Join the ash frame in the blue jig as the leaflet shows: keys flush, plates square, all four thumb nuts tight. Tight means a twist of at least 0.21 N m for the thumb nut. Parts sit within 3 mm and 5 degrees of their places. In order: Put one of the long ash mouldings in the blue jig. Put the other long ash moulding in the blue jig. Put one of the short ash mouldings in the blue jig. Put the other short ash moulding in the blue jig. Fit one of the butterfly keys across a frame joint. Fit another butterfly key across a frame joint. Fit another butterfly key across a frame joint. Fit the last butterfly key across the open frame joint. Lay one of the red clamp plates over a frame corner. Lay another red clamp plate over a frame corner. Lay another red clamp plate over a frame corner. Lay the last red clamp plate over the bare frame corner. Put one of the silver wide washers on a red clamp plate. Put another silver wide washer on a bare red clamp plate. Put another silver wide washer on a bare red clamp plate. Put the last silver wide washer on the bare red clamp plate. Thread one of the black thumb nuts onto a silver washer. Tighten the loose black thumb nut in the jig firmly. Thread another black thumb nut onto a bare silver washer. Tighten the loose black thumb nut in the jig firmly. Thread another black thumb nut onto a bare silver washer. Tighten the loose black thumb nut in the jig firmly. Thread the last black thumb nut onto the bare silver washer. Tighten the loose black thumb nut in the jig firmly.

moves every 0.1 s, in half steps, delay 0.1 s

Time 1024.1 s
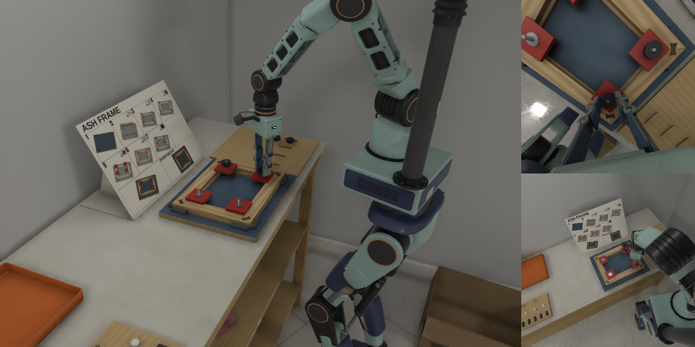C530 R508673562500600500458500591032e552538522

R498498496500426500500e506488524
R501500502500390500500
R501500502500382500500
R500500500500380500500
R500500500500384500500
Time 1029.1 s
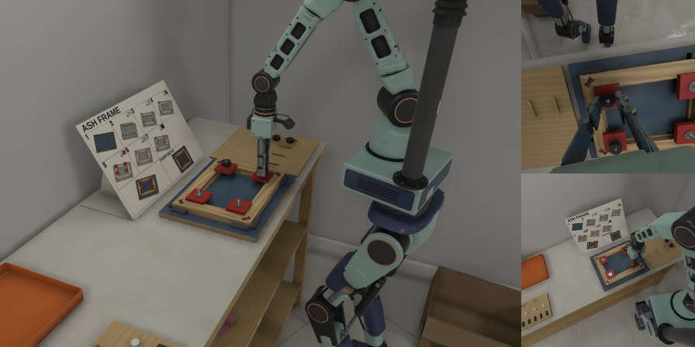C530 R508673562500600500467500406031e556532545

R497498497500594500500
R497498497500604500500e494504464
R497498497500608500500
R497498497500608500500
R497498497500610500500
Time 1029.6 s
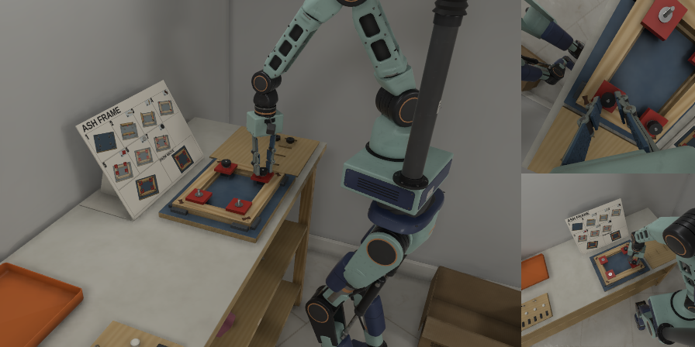C530 R508673562501600500403501475031e554533537

R496498495500608500500
R496498495501604502500
R497498499501578502500
R497498499499552503500
R500500500500480500500
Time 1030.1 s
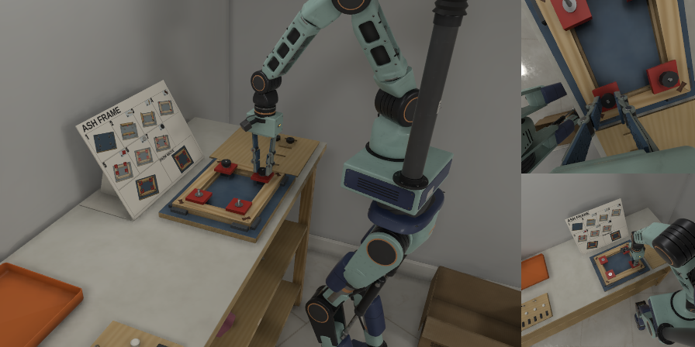C530 R507673562501600500415501553030e553535529

hold
hold
hold
hold
R501500502500510500490
R501500502500522500500
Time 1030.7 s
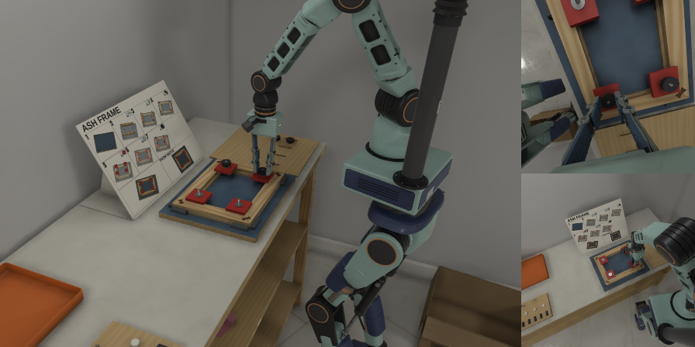C530 R507673562501600500408501539029e553535531

R501500502500528500500
R500500500500528500500
R500500500500518500500
hold
hold
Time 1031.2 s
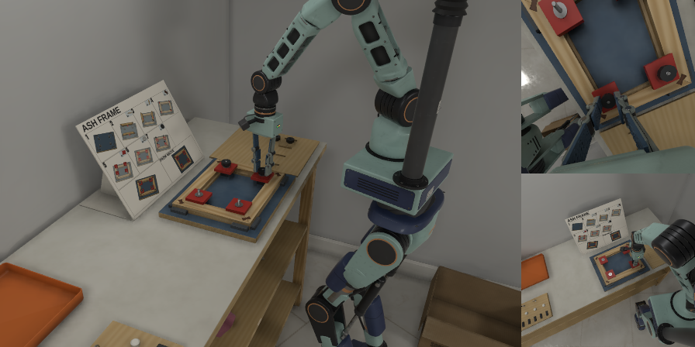C530 R507673562501600500417501555029e553535529

R500500500500504500511
hold
hold
hold
R503488507500492500500
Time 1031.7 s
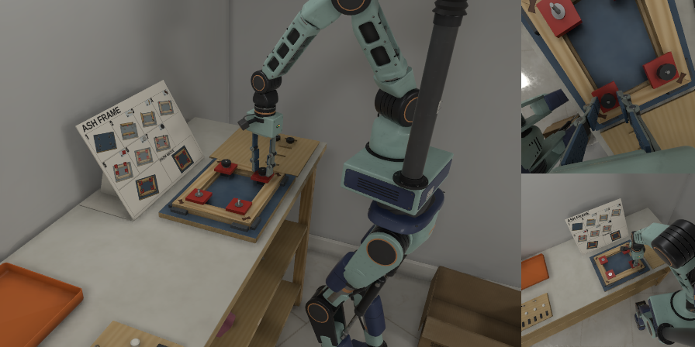C530 R507673562500600500418500557040e553535529

R506468519500480500500
R511462541500458500500
R512476566500434500500
R515490583499418498500
R517496588501412497500
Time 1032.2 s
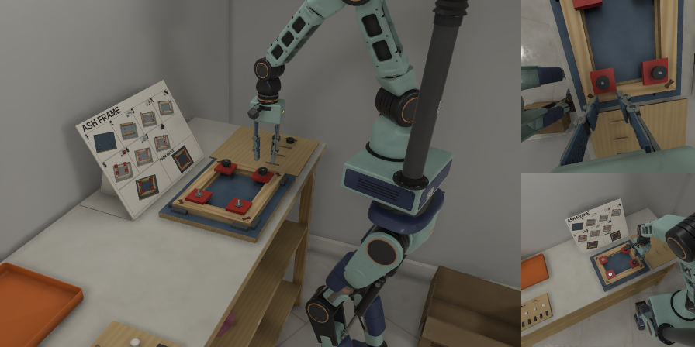C530 R510667576501600500401501511040e557531540

R518498586502412499500
R518498586500412500500
R518500586500412500500e496504554
R519500587500410500500
R518500586500410500500
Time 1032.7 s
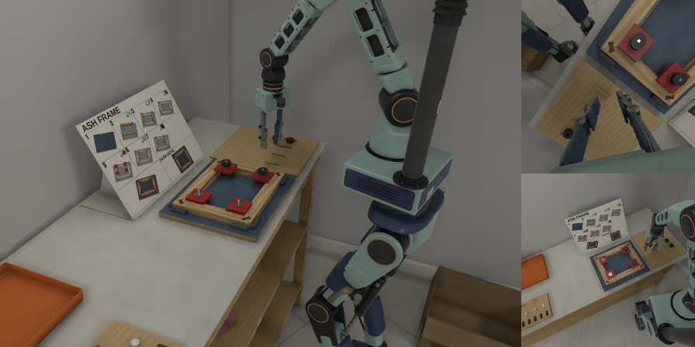C530 R514666599501600499426500433040e556532556

R517500588500410500500
R518500586502412499500
R518500586502412499500
R518500586500412500500
R519500587500410500500
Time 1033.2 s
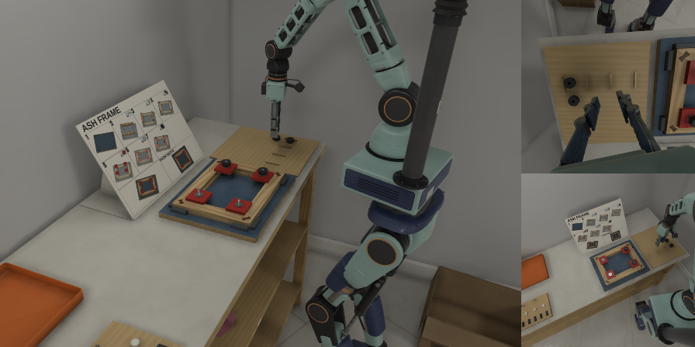C530 R519666623501600500501500400040e557535574

R517504584500412500500
R515508578500420500500
R515518567502430499500
R511528552502448499500
R508536534501464502500e494524533
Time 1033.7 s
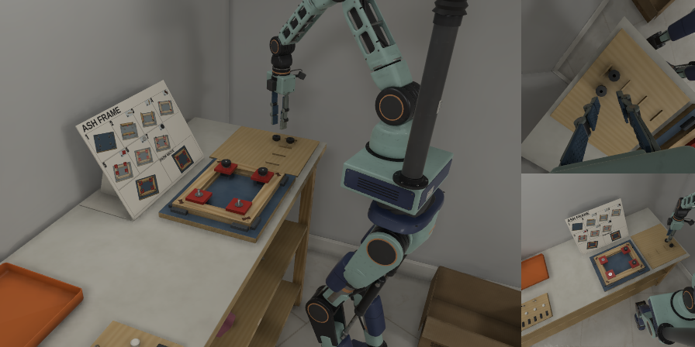C530 R522670643501600500565499424040e560541590

R502542516501482502500
R500536506502492499500
hold
R500502500
hold
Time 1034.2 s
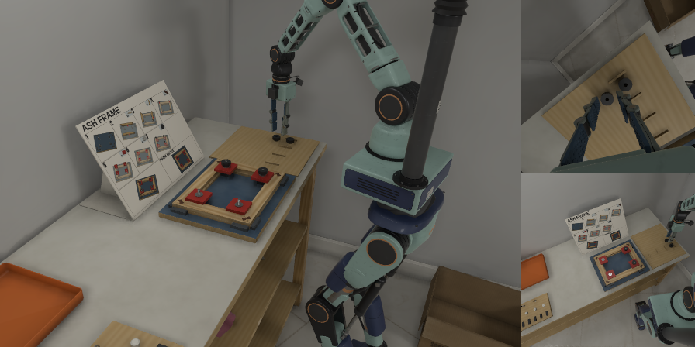C530 R523677645501600500572499431040e557545593

hold
R492512497499498503500
R485524495500496504500
R488530498
R496528500
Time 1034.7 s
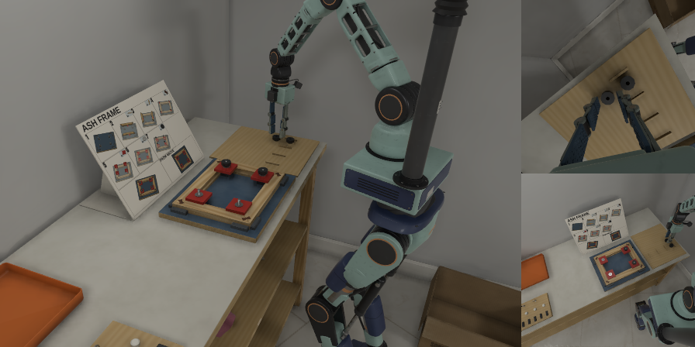C530 R521681645499600500573500432040e556547595

R500518500
R500508500498500501481
hold
R500500500500500500500
hold
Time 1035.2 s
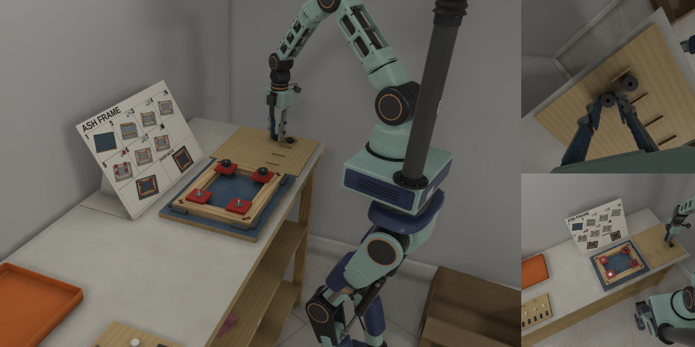C530 R521684645499600499573500432031e556549597

hold
hold
R500496500
R500470500
R500440496500498500500
R491418478500488500500
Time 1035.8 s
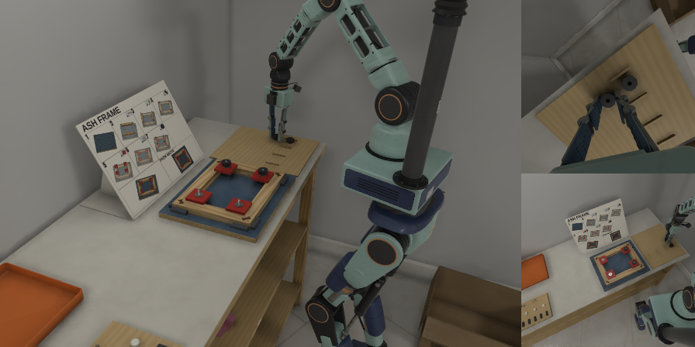C530 R521679645499600500574500432031e558545594

R477418455500474500500
R461446427499456498500
R449478404499442498500
R443496394499436498500
R442498392500436500500
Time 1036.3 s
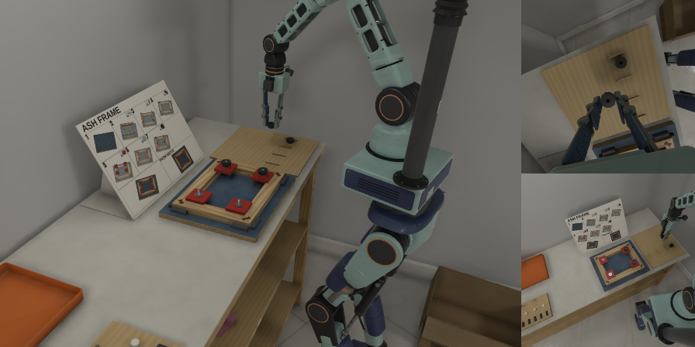C530 R511665626499600500594501465031e561536581

R445500393498436501500
R444500391498434501500
R441500390500434500500e480498467
R441500390500434500500e475502467
R443500394500436500500
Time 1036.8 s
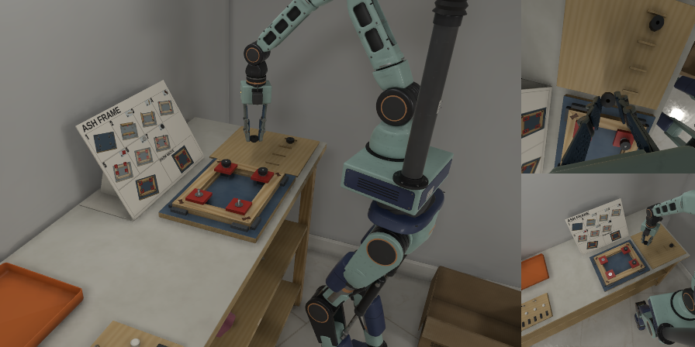C530 R496665596500600500596500527031e557535572

R445502393498436501500
R444500391498436501500
R443500394500436500500
R445500395500436500500
R443500394498436501500
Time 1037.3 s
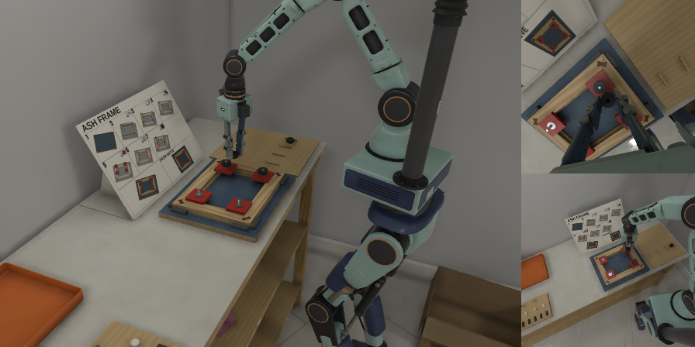C530 R481665565500600500562500579031e548539566

R442500392499436503500
R445502395501438502500
R452502405500444500500e459528469
R457504416498450501500
R468512440499464503500
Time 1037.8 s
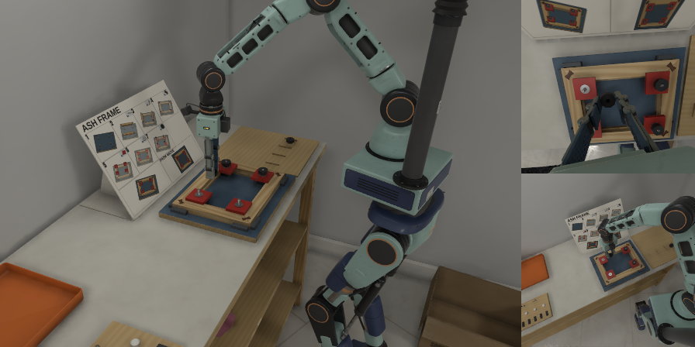C530 R467665537500600500508500600031e536547559

R479514459501476502500
R487508479498488501500
hold
R501500502
hold
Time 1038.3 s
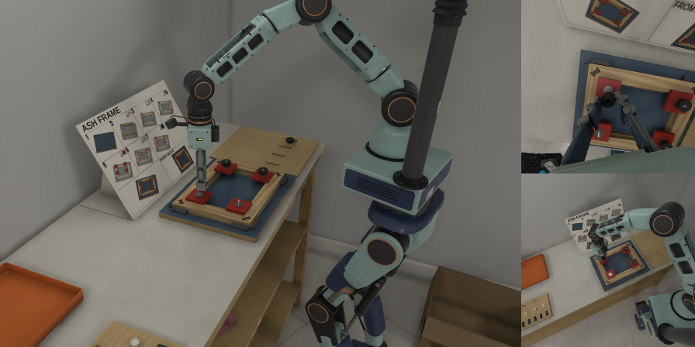C530 R463667529500600499492501600031e533550558

R498500501
R490502502
R484504502
R488504503
R496502502502500499500
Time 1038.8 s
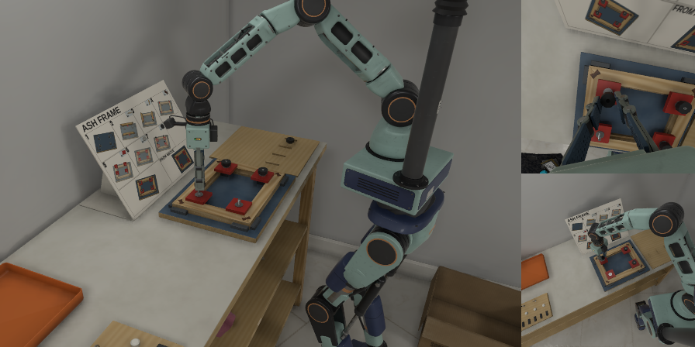C530 R461668530500600499493501600031e531552558

hold
hold
hold
R500504500
R498510501
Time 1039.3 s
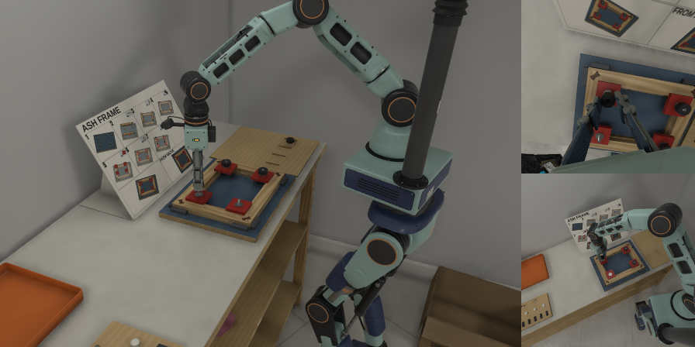C530 R461668530500600500493500600031e531552557

R498512501
R500512500
R500500500
hold
hold
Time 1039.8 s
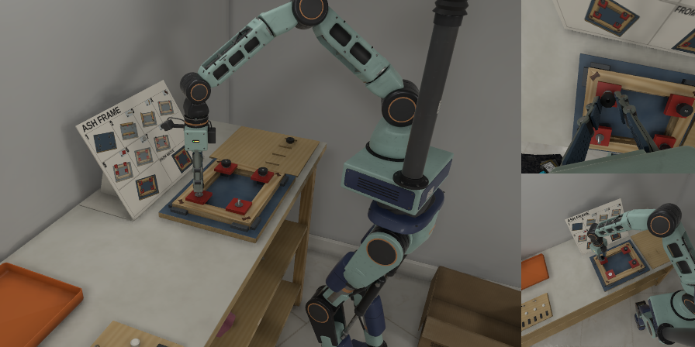C530 R461669530500600500493500600031e531553557

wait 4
R500502500
R500504500
R500506500
hold
hold
hold
R498504501
R499500503
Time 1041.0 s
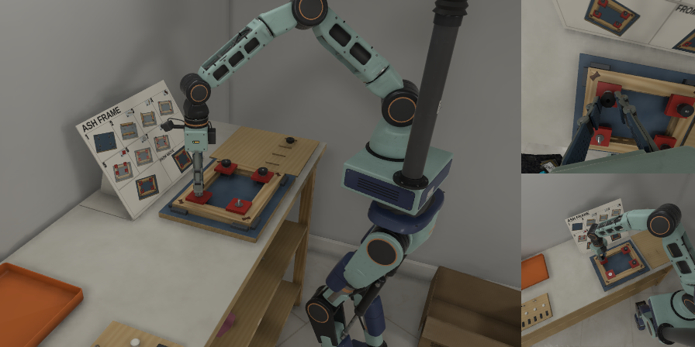C530 R461670530500600500493500600031e531553557

R499500503
R501502502
R500504500500500500500
R500506500
R500506500
R500504500
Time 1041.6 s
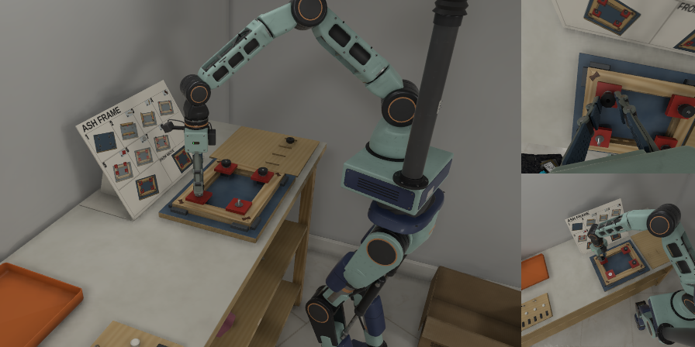C530 R461671530500600500493501600031e530554558

R500504500
R500504500
R500504500
R500504500
R498504501
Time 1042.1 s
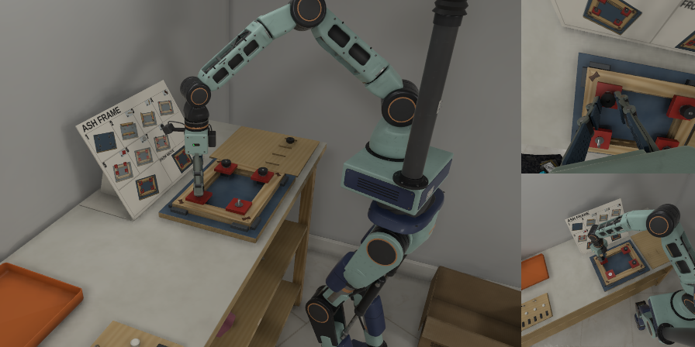C530 R461672530500600500493500600031e530554557

R498504501
R498506501
hold
R500506500
hold
R500506500499500498500
hold
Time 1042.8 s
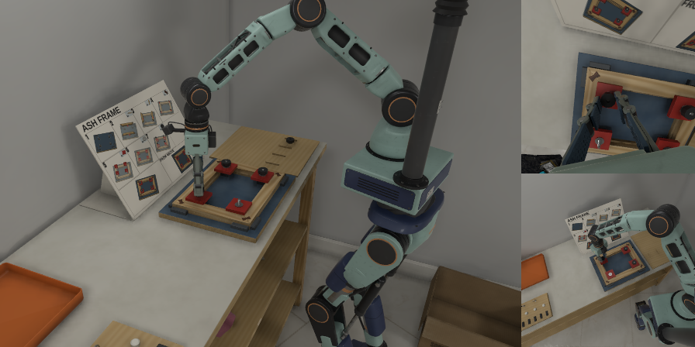C530 R461672530500600499493501600031e529554558

R500504500
R500500500
hold
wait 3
R500500500500548500504
R500500500500598500500
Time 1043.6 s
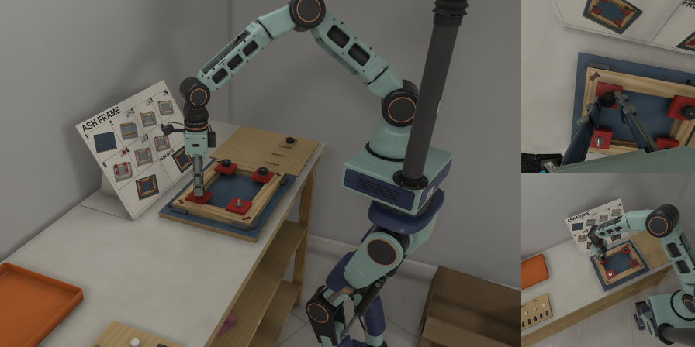C530 R461672530501600499507501600031e530554556

R500500500500614500500
R500500500500616500500
R500500500500614500500
R500500500502614499500
R500500500502616499500e505494455
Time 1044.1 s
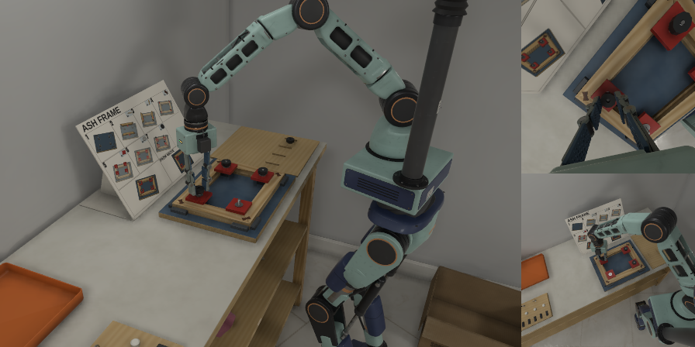C530 R461672530501600499592500539031e531552548

R500498500503616501500
R499498498502616499500
R499498498502616499500
R499498498502614499500
R499498498500614500500
